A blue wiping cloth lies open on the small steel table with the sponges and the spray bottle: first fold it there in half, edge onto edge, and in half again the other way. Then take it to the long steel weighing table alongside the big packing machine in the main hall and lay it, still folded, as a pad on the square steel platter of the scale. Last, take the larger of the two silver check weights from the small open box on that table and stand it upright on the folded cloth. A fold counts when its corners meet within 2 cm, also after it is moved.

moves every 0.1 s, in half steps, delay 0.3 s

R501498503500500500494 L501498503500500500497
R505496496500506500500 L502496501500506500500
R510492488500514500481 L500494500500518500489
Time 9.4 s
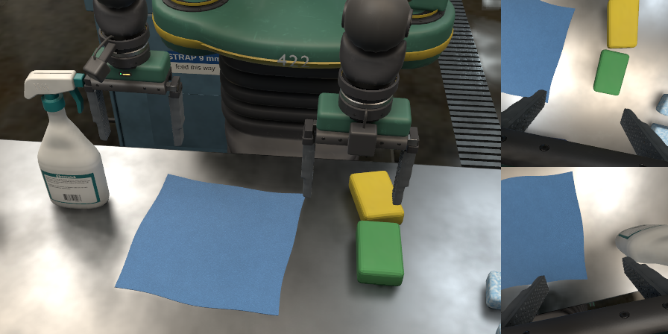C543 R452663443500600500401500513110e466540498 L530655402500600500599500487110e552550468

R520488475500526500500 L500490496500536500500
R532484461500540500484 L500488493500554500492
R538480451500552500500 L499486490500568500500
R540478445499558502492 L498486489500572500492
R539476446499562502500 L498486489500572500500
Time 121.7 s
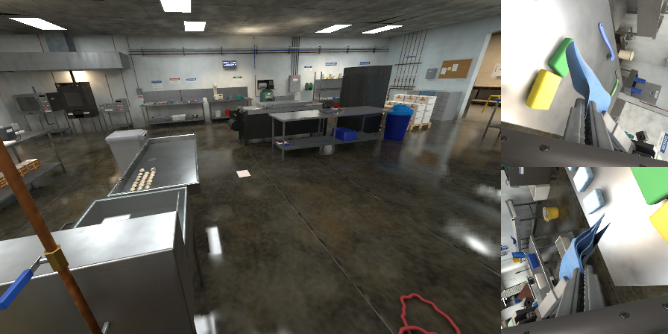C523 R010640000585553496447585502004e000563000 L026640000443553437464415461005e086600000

B505553524
B504545520
B503536516
B503527512
B502517508
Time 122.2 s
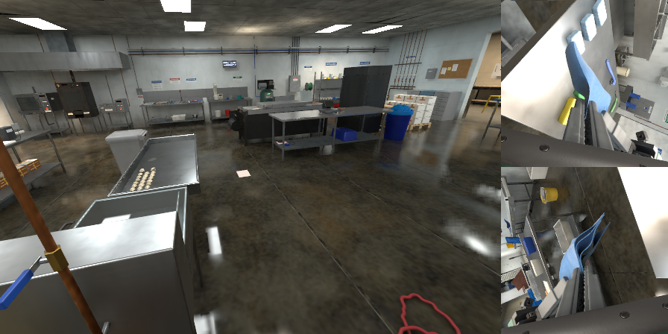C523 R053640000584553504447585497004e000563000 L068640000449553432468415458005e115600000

hold
B500502503
B501502506
B502505511
B502508515
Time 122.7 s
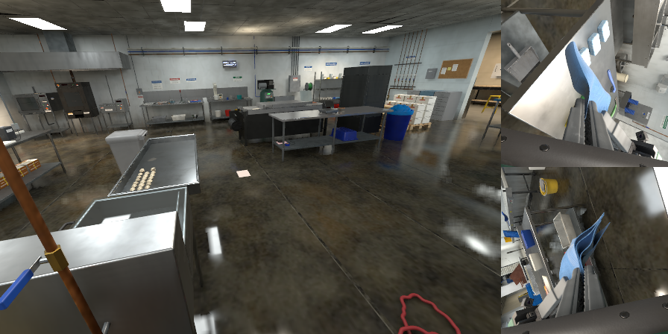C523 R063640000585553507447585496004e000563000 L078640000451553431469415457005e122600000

B502512519
B503514524
B504515529
B505516532
B505518536
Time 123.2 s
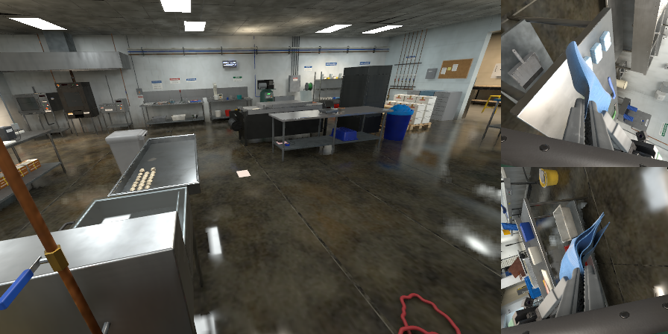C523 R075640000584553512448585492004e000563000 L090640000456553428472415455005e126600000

B505520540
B505523544
B506525548
B506527552
B507529555
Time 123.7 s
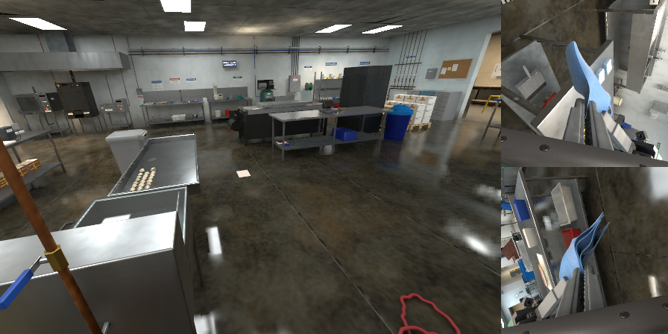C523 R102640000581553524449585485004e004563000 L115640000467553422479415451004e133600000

B507530558
B507532562
B507533565
R498496504 B508535567
B508537570
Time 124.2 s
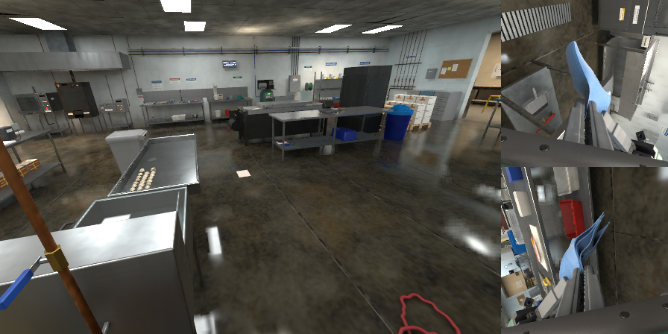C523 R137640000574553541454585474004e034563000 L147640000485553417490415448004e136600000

B508538573
B508539575
B508540577
B508541578
B509542580
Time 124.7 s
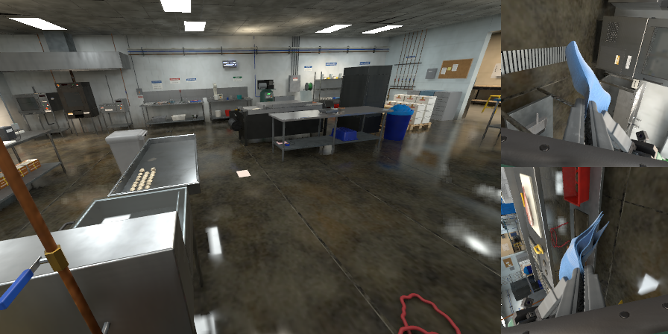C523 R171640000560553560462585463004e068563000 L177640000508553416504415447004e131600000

B509543582
B509543583
B509544584
B509544585
B509545586
